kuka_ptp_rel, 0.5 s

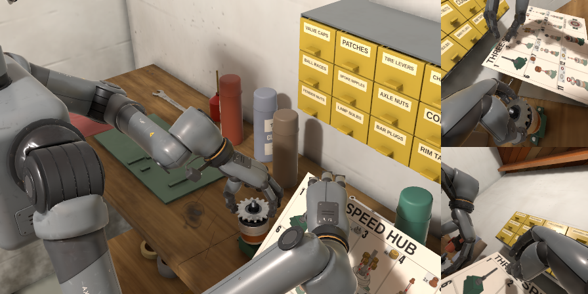R joints -10 22 41 120 109 -71 -56, 472 -359 1131, 62 55 -56, 40 39 83, 12, tips 17 32 124, 25 61 124, 6 61 124, -14 61 121. L joints 57 13 -73 107 25 -80 55, 442 -196 1023, 6 5 -100, -74 67 -1, 61, tips 17 -12 123, 27 -89 125, 6 -90 125, -14 -43 56. Torso joints 753. Base. Camera -139 -918 1780, 48 68 -54, 80 -60 -5

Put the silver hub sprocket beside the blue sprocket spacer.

R: PTP_REL {A1 -0.02, A2 -0.05, A3 -0.02, A4 -0.06, A5 0.00, A6 -0.02, A7 -0.11}
L: PTP_REL {A1 0.21, A2 0.28, A3 -1.15, A4 -0.36, A5 -0.21, A6 1.03, A7 0.85}
L: GRIP(46.1)
